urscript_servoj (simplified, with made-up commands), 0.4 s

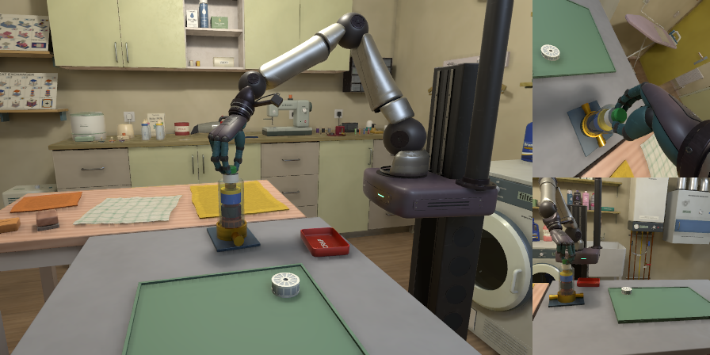R joints 40 30 49 99 7 35 -53, 557 69 1015, 0 -2 -100, 67 75 -2, 24, tips 15 27 124, 24 65 125, 6 66 125, -10 43 55, -22 42 50. Torso joints 664. Base. Camera 549 941 1187, -9 -97 -22, -100 10 0
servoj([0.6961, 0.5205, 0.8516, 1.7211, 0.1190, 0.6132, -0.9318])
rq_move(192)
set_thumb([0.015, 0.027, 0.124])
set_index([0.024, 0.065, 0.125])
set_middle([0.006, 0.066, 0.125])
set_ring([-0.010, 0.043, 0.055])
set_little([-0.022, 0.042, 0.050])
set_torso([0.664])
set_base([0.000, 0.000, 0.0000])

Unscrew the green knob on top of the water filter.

servoj([0.6191, 0.9049, 1.0288, 1.2690, -0.0971, 1.3664, -1.6422])
rq_move(231)
set_thumb([0.016, 0.045, 0.118])
set_index([0.022, 0.058, 0.123])
set_middle([0.006, 0.057, 0.122])
set_ring([-0.010, 0.042, 0.056])
set_little([-0.022, 0.041, 0.051])
set_base([0.000, 0.000, 0.0001])
